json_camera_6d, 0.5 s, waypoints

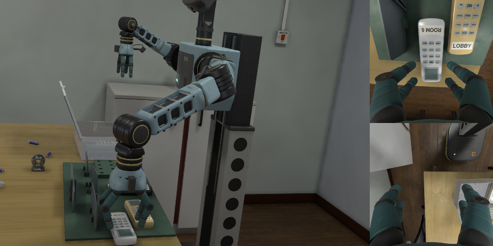R -281 -235 1998, -10 97 23, 29 25 -92, 112, tips 19 -66 131, 19 66 131, -19 66 131, -19 -66 131. L -144 230 1025, -11 97 23, 94 3 34, 58, tips 19 37 131, 19 -37 131, -19 -37 131, -19 37 131. Base. Camera 525, 10 -97 -23
{"right": {"position": [-0.281, -0.235, 1.998], "rotation": [0.951, 0.029, 0.309, 0.293, 0.248, -0.923], "gripper": 0.112, "thumb": [0.019, -0.066, 0.131], "index": [0.019, 0.066, 0.131], "middle": [-0.019, 0.066, 0.131], "ring": [-0.019, -0.066, 0.131]}, "left": {"position": [-0.144, 0.230, 1.025], "rotation": [-0.322, -0.254, 0.912, 0.940, 0.025, 0.339], "gripper": 0.058, "thumb": [0.019, 0.037, 0.131], "index": [0.019, -0.037, 0.131], "middle": [-0.019, -0.037, 0.131], "ring": [-0.019, 0.037, 0.131]}, "base": [0.000, 0.000, 0.000]}

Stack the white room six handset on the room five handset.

{"right": {"position": [-0.282, -0.235, 1.997], "rotation": [0.951, 0.028, 0.309, 0.293, 0.248, -0.923], "gripper": 0.112, "thumb": [0.019, -0.066, 0.131], "index": [0.019, 0.066, 0.131], "middle": [-0.019, 0.066, 0.131], "ring": [-0.019, -0.066, 0.131]}, "left": {"position": [-0.149, 0.260, 1.031], "rotation": [-0.331, -0.244, 0.911, 0.938, 0.017, 0.346], "gripper": 0.058, "thumb": [0.019, 0.037, 0.131], "index": [0.019, -0.037, 0.131], "middle": [-0.019, -0.037, 0.130], "ring": [-0.019, 0.036, 0.131]}, "base": [0.000, 0.000, 0.000]}
